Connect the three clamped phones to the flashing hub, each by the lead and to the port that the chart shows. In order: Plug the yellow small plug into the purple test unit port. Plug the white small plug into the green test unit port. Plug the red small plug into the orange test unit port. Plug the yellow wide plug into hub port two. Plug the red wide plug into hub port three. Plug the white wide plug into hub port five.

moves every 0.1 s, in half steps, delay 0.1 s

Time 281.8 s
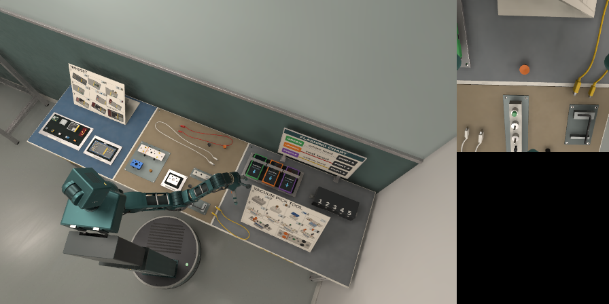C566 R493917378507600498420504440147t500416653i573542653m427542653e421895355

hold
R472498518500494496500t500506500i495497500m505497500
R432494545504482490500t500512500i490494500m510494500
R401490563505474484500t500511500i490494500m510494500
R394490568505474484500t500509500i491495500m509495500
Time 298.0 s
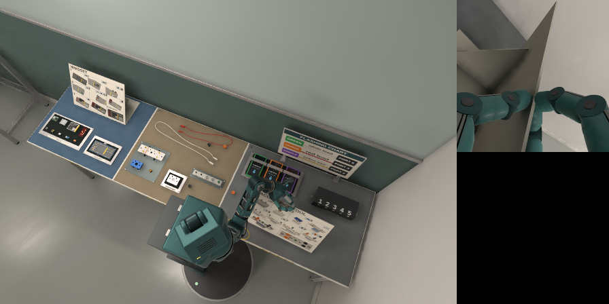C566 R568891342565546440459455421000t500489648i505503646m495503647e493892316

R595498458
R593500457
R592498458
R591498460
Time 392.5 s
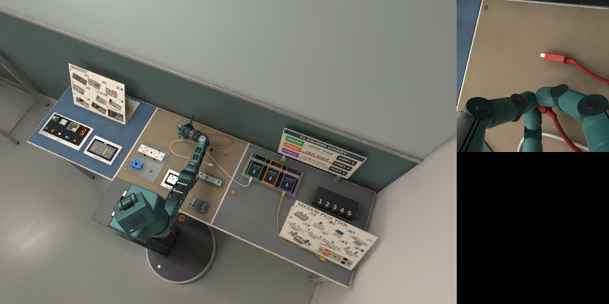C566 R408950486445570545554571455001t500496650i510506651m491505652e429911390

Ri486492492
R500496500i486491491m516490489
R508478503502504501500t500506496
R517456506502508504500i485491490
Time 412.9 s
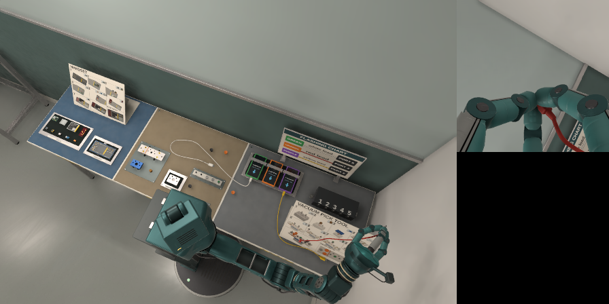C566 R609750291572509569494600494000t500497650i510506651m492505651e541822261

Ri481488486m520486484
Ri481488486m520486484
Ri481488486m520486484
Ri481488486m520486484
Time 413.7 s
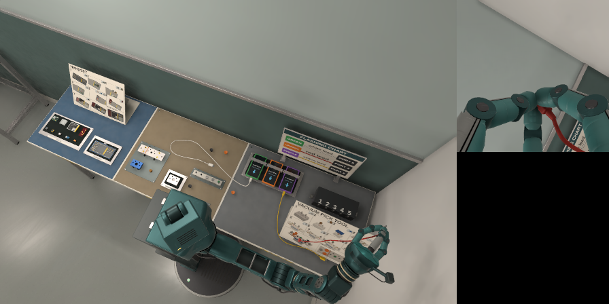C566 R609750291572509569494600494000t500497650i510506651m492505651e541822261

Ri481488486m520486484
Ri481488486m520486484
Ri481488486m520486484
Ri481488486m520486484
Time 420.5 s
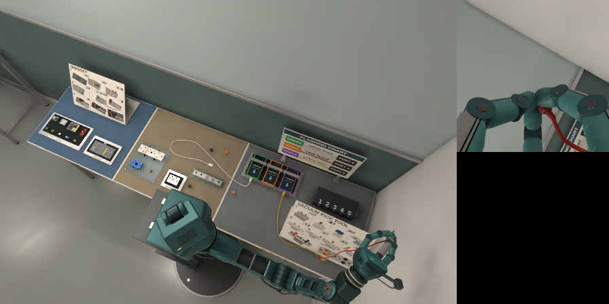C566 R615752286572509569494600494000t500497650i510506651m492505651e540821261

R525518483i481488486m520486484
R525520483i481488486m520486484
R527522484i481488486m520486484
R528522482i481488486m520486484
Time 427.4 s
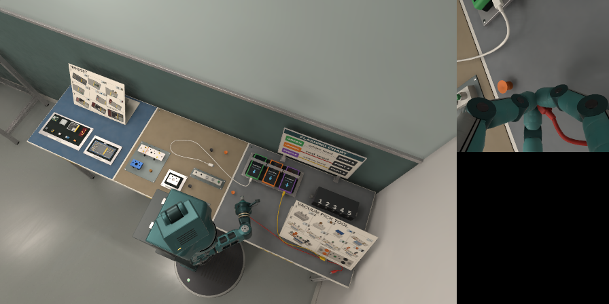C566 R503944365495581558507558419000t500497650i510506651m492505651e449897290

R417498486502476501500i481488486m520486484
R418502489505476503500i481488486m520486484
R420506492508476503500i481488486m520486484
R428508495510478504500i481487486m520486484
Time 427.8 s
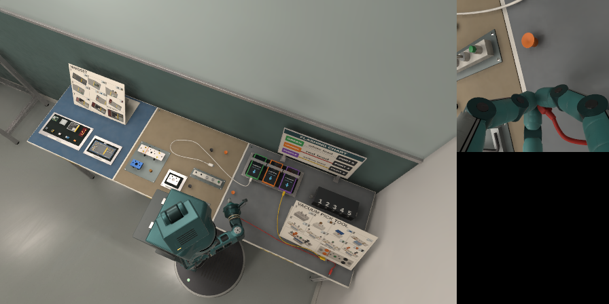C566 R485944363485581557521559422000t500497650i510506651m492505651e442895285

R434512499513480506500i481487486m520486484
R443514500513482506500i481488486m520486484
R448514500511484505500i481488486m520486484
R457512501510486506500i481488486m520486484
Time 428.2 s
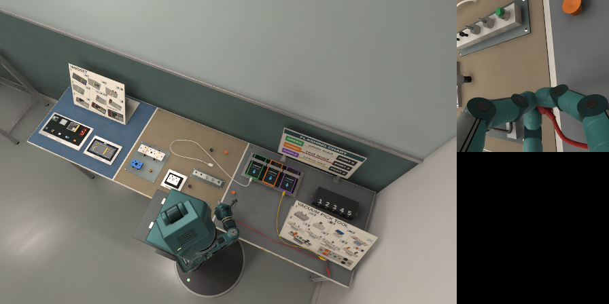C566 R471946362474575561529566431000t500497650i510506651m492505651e439894281

R463510503508488505500i481487486m520486484
R477506502506492501500i481487486m520486484
R490502501503496502500i481487486m520486484
Ri481488486m520486484
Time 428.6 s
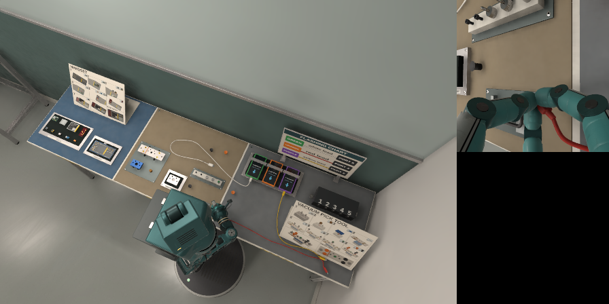C566 R464948363468571563533571437000t500497650i510506651m492505651e440894279

R500500500i481488486m520486484
Ri481487486m520486484
R502502504i481487486m520486484
R510506514500498500500i481487486m520486484
R517510525500494500500i481488486m520486484
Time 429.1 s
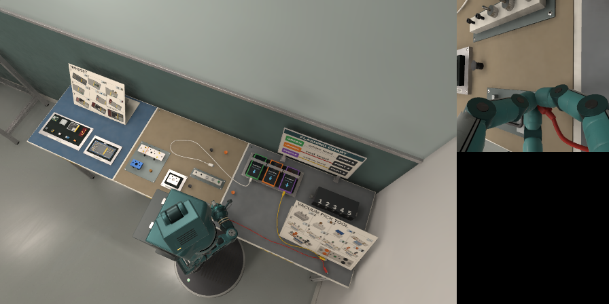C566 R464948363467570563532571437000t500497650i510506651m492505651e440894280

R521512530502494501500i481488486m520486484
R521520527502494501500i481487486m520486484
R515530521i481487486m520486484
R509532513501498498500i481487486m520486484
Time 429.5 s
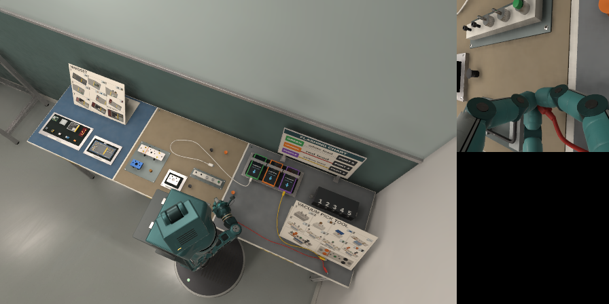C566 R468951368464570562534572439000t500497650i510506651m492505651e448897284

R502526504i481488486m520486484
R501520498500500500500i481488486m520486484
R501514498i481487486m520486484
R502508501i481487486m520486484
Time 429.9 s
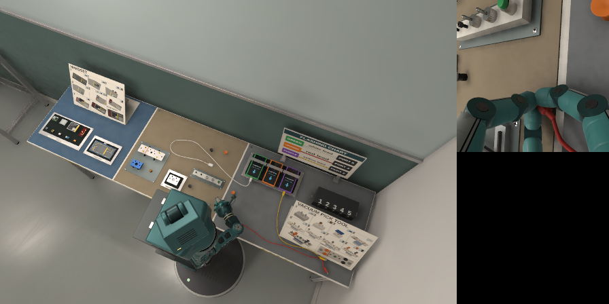C566 R469957370464569562535572440000t500497650i510506651m492505651e452898287

R500504500i481487486m520486484
R500502500i482488486m520486484
Ri482488486m520486484
Ri482487486m520486484
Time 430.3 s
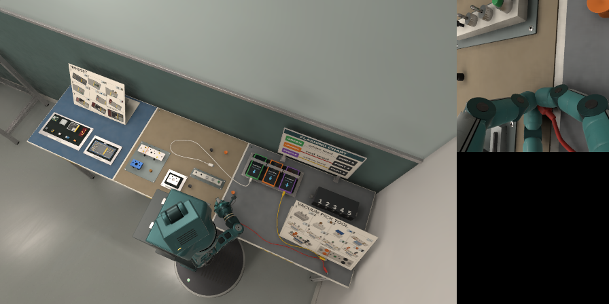C566 R469958370464569562535572440000t500497650i510506651m492505651e452898288

Rt500503499i490493494m510492493
R499500502t500500501i500500501m501500500
R499498502t500499500i501500500m499500500
R498498503t500498500i501501500m499501500
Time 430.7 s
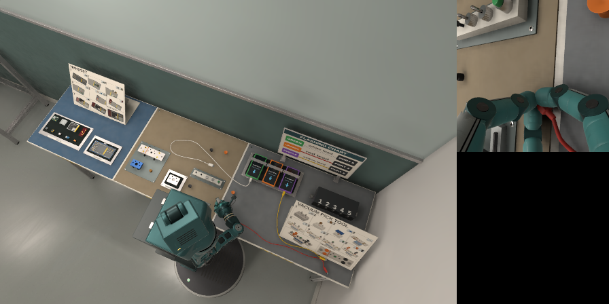C566 R469958370464569562535572440001t500496651i510506651m491505651e452898288

R497490501489498495500t500497499i501501499m499501499
R499472497465496488500t500496500i502501499m498501499
R501466491446494480500t500489501i507504500m493504500
R500474488433496475500t500489502i507504502
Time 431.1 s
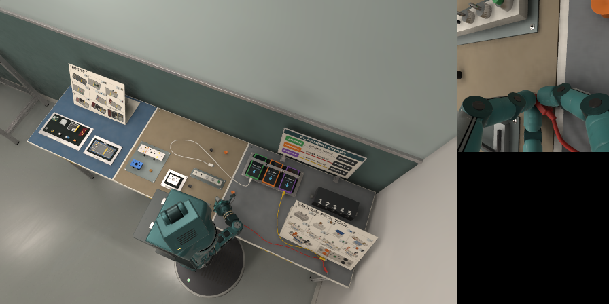C566 R469956370466578553539563433006t500493650i512507651m489507651e451897285

R503486488428496472500t500491501i505503502m496503501
R504492490426496471500t500495501i501501501
R504496493441498477500i498499500
R504498498470500488500i498499500
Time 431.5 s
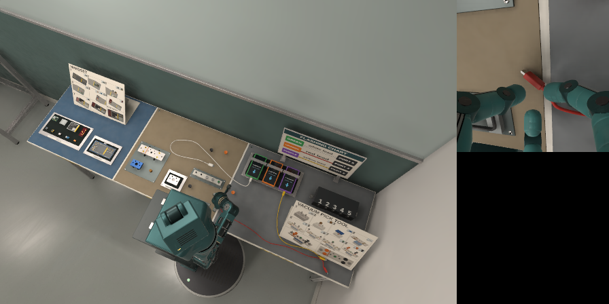C566 R470953366483598506550514415023t500482652i519511652m483510652e459898288

hold
hold
hold
hold
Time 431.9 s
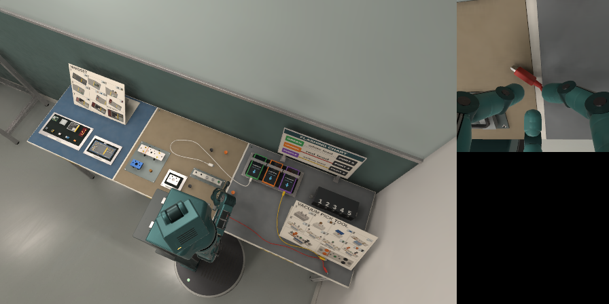C566 R470952365488599493551500414022t500481652i517510652m483510652e461899293

R515508510486504526500
R527516517473506547500
R525514516478504538500
R512514507
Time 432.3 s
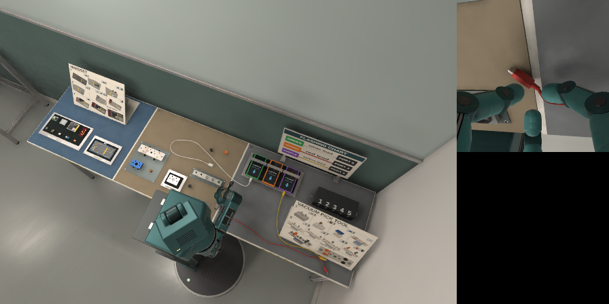C566 R472954366471595484549500413022t500481652i517510652m483510652e466899302

R501512498498500503500
R496508495
R492502495504500493500
R489500495508500484500
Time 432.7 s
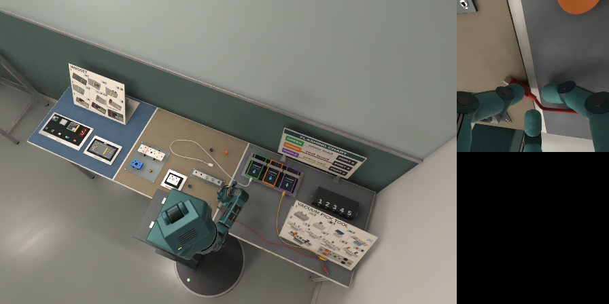C566 R474956367464591480548500412022t500481652i517510652m483510652e469898306

R487498494512500477500
R485496490518500471500
R480498487523500467500
R479502485526502469500t500499500
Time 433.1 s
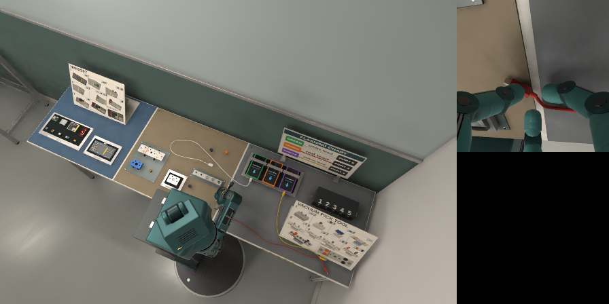C566 R472956366479597489548500412022t500481652i517510652m483510652e463899297

R484506488523502479500
R493506493517500487500
R499508497512500496500
R501510498508500503500
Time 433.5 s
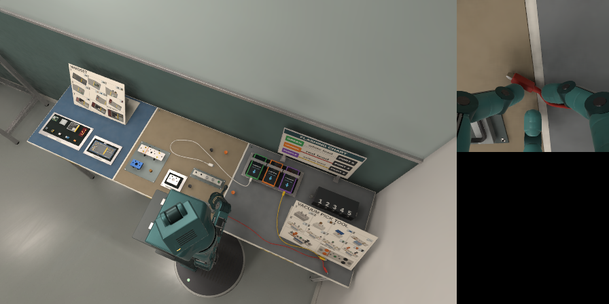C566 R469956364496600505548506412022t500481652i517510652m483510652e458898283

R501508498505500503500t500499501
hold
hold
R500504500495500504500
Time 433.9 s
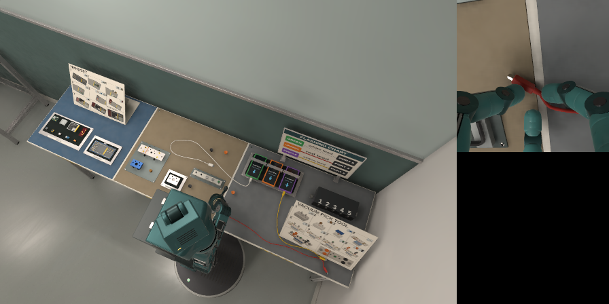C566 R469957364496599511548511413021t500482652i517510652m483510652e457897281

R509494508479498518500t500498501
R519482514465498533500
R524480518463498536500
R521488515469498530500t500501500
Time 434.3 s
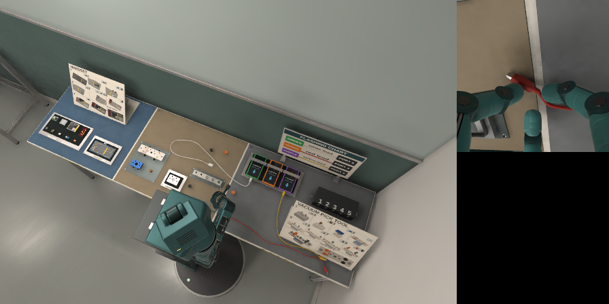C566 R470955365484599498548506412022t500480653i517510652m483510652e460899290

R512494507481498519500
hold
hold
hold
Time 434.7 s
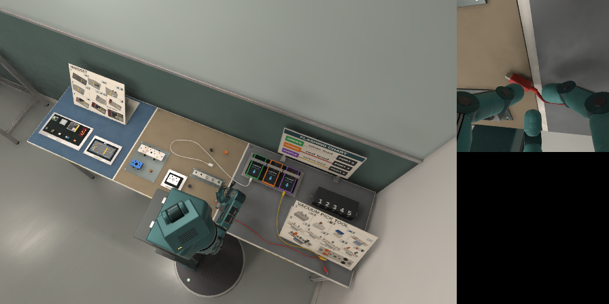C566 R473953366470594484548500412022t500481653i517510652m483510652e466899302

R501510503496494507500
R503518507493490512500
R503518507495492508500
R501514503
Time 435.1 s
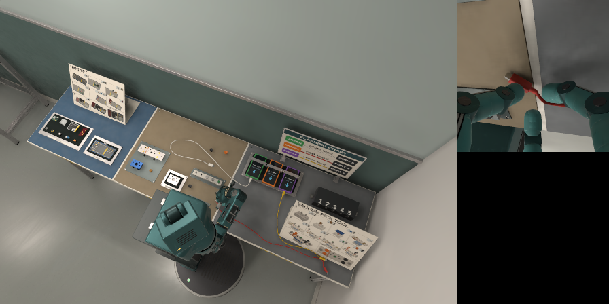C566 R472955366466592480551500414022t500481653i517510652m483510652e468898306

R493506496504500493500
R487498490510500485500t500499500
R482498487512500477500t500498500
R482500487516500470500
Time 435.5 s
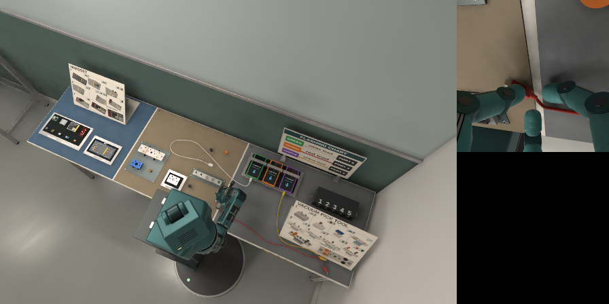C566 R472956366470594482553501415021t500482652i517510652m483510652e467898304

R481502486523500467500
R481504486528500470500t500498501
R486504489525502478500
R492504490519502488500t500500501
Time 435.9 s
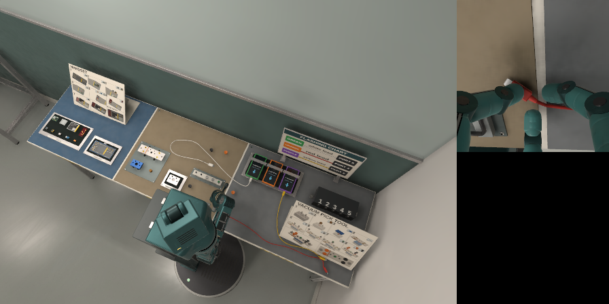C566 R468957364491600497553503415022t500480652i517510652m483510652e460898289

R499506494514500497500t500501500
R501506498510500504500
R502506501
hold
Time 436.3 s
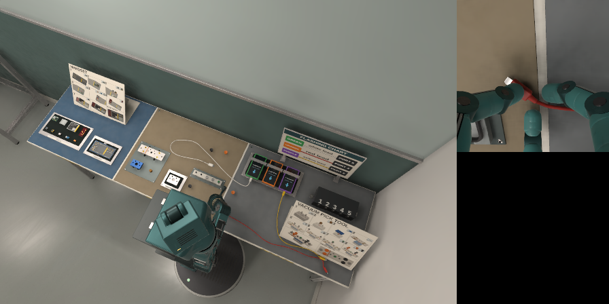C566 R468958363495599509552510415022t500481653i517510652m483510652e458897281

hold
hold
R496500502502510501500
R491498506502518501500t500499500
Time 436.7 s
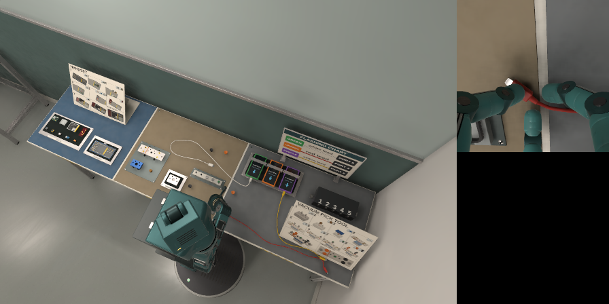C566 R468958363494599509552511415022t500481652i517510652m483510652e457897281

R489498514502514501500
R488500519500506500500
R493504515493502496500
R497506508487500494500
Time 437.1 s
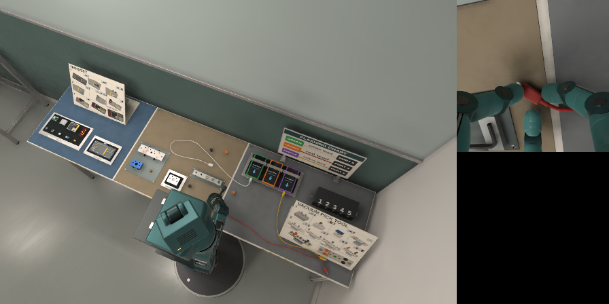C566 R466958366495599511544512411022t500480652i517510652m483510652e458897281

R498508503484500492500
R499508502484500492500
hold
R500502500497500498500i498499500m502499500
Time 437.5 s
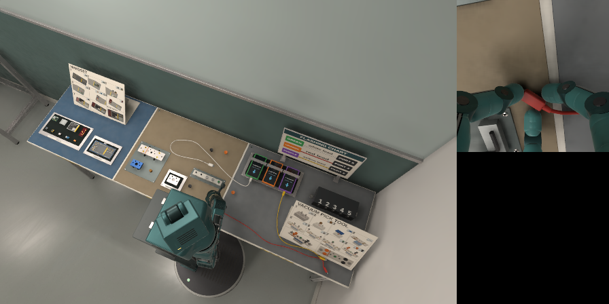C566 R465959367500600500544500410022t500480652i517510652m483510652e461898286

Rt500499500i496498500m504498500
hold
Ri496498500m504498500
Ri496498500m504498500
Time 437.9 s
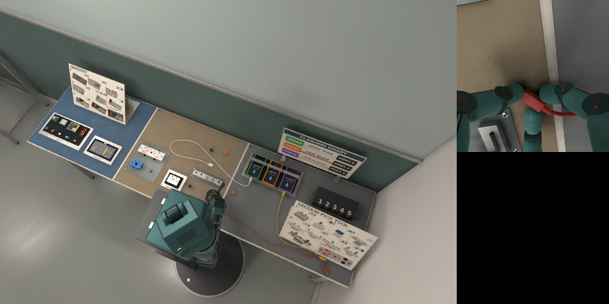C566 R465959367501600499544499410018t500480652i514508652m486508652e461898287

Ri499499499m501500499
Rt500505498i493496496m507496496
Rt500510496i487493492m512493492
Rt500512495i484491491m516491491
hold
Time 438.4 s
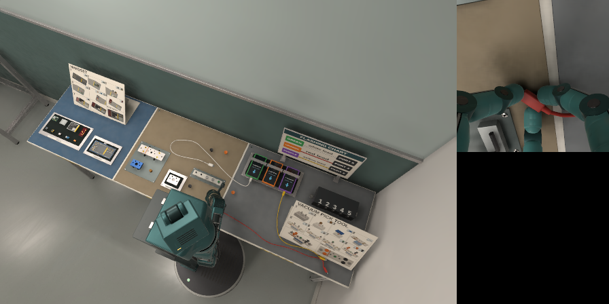C566 R465959367501600499544498410015t500481651i512507652m487507651e461898287

R501500498502500501500
R502500497518500509500
R503500492535498520500i485492491
R503498488548498525500
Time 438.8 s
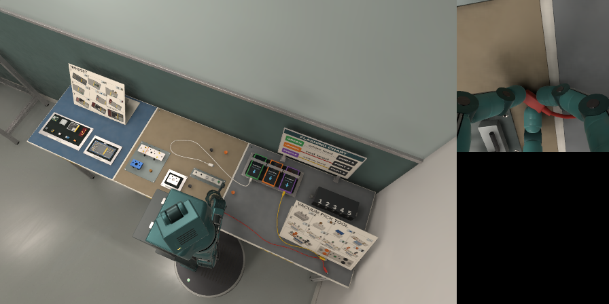C566 R465959367498600504544504411011t500485650i512507652m488507651e460898284

R503496488557500529500
R505500489561502531500
R507502493564502530500
R507502497560502528500
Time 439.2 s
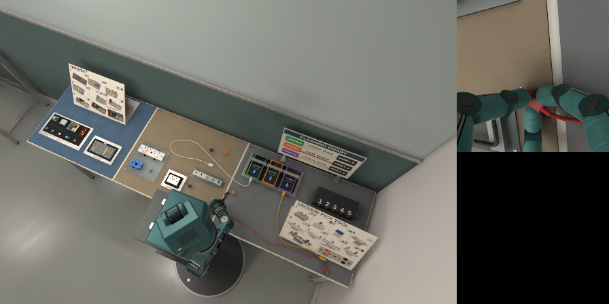C566 R465959365478589540540546421009t500488649i512507651m488507651e449895276

R508502498550502522500
R507500500529502514500
R504496500
R499482502489498495500
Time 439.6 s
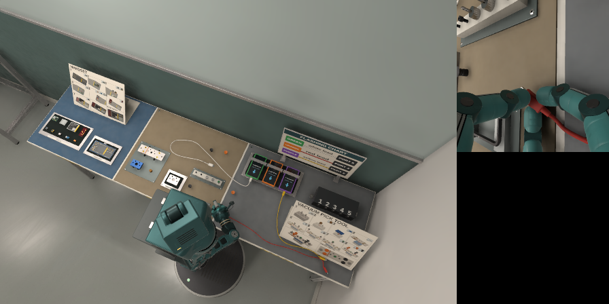C566 R466958365467565568529576442009t500488649i511507651m488507651e446896285

R495466504475498487500
R495470504480500490500
hold
hold
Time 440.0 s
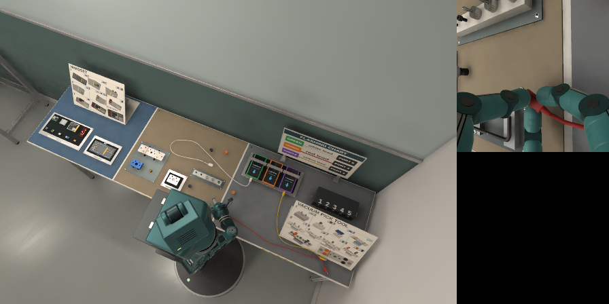C566 R466953365470574560533567434009t500488649i512507651m488507651e444895280

hold
R502500501
R500498500t500505497i484491490m516491490
R488490500500498500500t500511494i477487484m523487484
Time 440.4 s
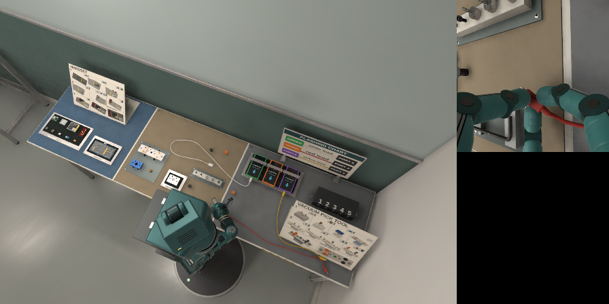C566 R466953366470574560533567434009t500488649i512507651m488507651e444895280

R473478502500494500500i477487483m524486483
R458464502500492500500t500511494i476487483
R447452505500490500500
R437434506502488501500
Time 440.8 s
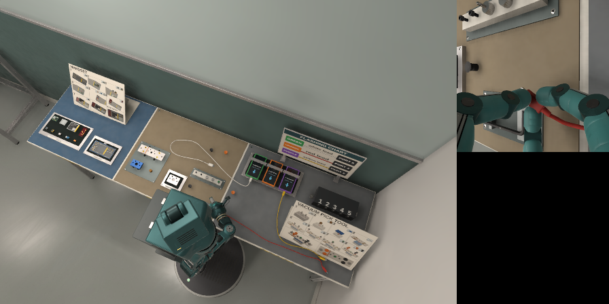C566 R461949366468574559535567435008t500489649i511506651m488507651e443894276

R435416509503486502500
R463400510505490503500
R503390514508498505500
R544396516508506505500
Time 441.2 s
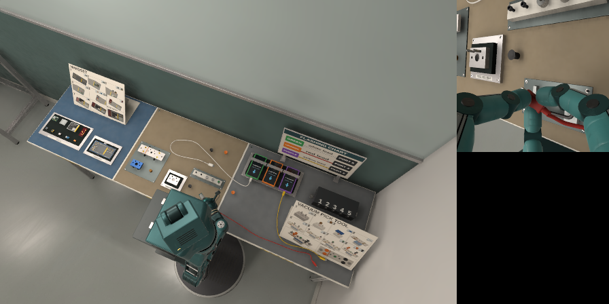C566 R449932367463573557540568439008t500489649i511506651m488507651e447892267

R575414516508512505500t500511493
R599446515505520503500i477487484
R615476513501528503500
R620506509497532501500
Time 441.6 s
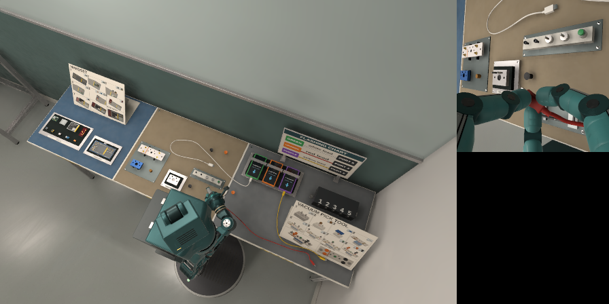C566 R463913371466569564533573439008t500489648i511506651m488507651e443894276

R619528506496532500500
R618538508495534497500
R618540508493534496500
R615546508492536497500
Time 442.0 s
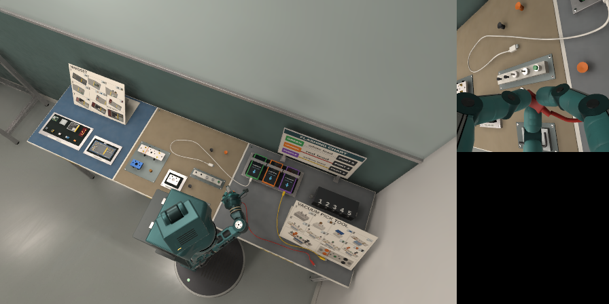C566 R489917373481570569517571432008t500489648i511506651m488507651e447897287

R612552509494538499500
R605562509498542499500
R599572512501544498500
R589582513504548498500
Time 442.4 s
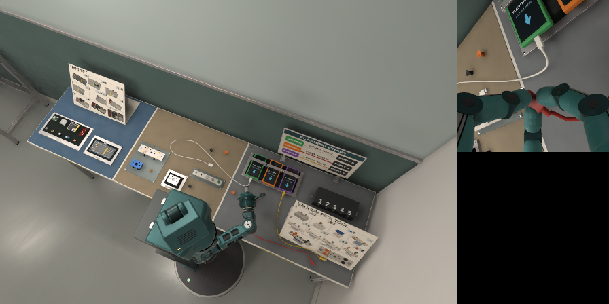C566 R513928375500573569498569427008t500489648i511506651m488507651e454898292

R580588515504550498500
R570588516504546498500
R564578519506540499500
R545558519503528499500
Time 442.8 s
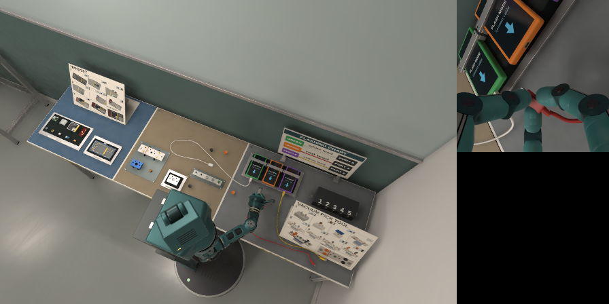C566 R532945378523570568475571435008t500489648i511506651m488507651e460899295

R524534518498514499500
R509514515
R504504512
R503502507
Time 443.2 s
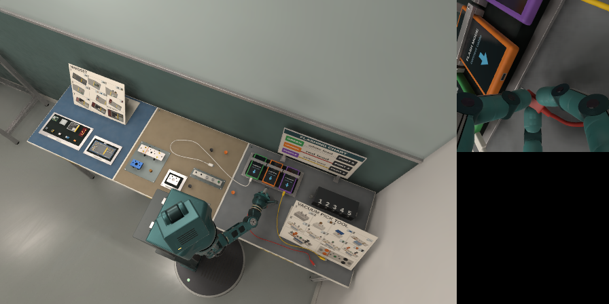C566 R539953382532569565467572439008t500489648i511506651m488507651e466899298

R502502504i476488484m524487483
R501500503i476488484m524487483
Ri476488484m524487483
Ri476488484m524487483
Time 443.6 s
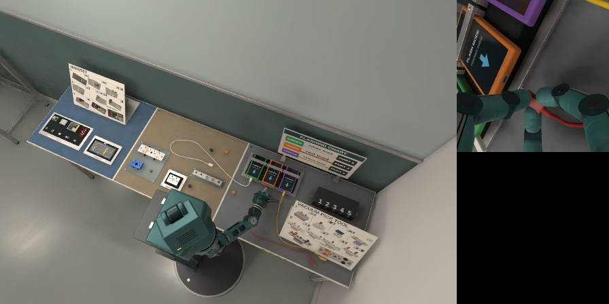C566 R539953383532569565467572439008t500489648i511506651m488507651e467899299

R500500500i476488484m524487483
Ri476488484m524487483
R503500514500498500500i476488484m524487483
R506502528498494499500i476488484m524487483
R506502528498494499500i476488484m524487483
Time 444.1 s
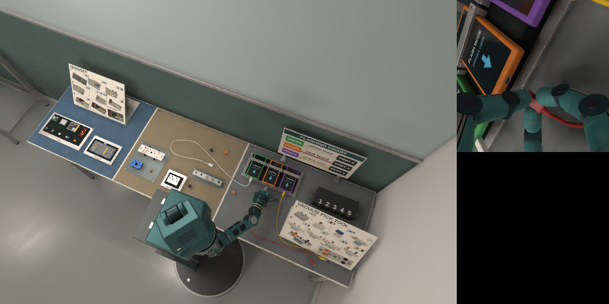C566 R540953385531569565468572438008t500489648i511506651m488507651e467899300

R505502515498496499500i476488484m524487483
R503500507i476488484m524487483
R501498503500498500500i476488484m524487483
R499500502i476488484m524487483
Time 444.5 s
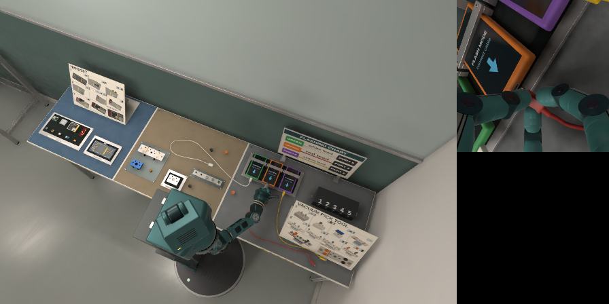C566 R541954388530570565470572437008t500489648i511506651m488507651e471898302

Ri476489484m524487483
Ri476489484m524487483
Ri476489484m524488483
Ri476489484m524488483
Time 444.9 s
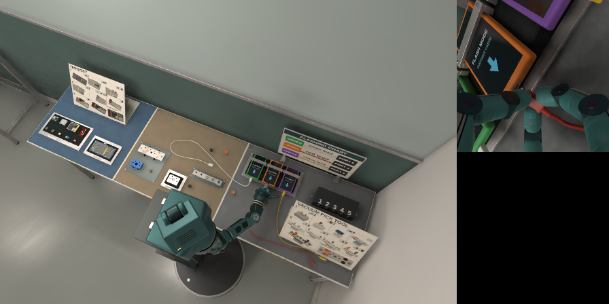C566 R541954388530570565470572437008t500489648i511506651m488507651e471898303

R502498501i476489484m524488483
R503496502501500498500i476489484m524488483
R502498504i476489484m524488483
R502498504i476489484m524488483
R502498504i476489484m524488483
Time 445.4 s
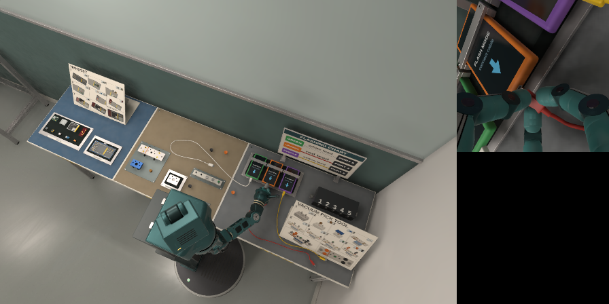C566 R541953389530569565471572437008t500489648i511507651m488507651e471898303

R503498507i476489484m524488483
R503498507i476489484m524488483
R503498507i476489484m524488483
R503498507i476489484m524488483
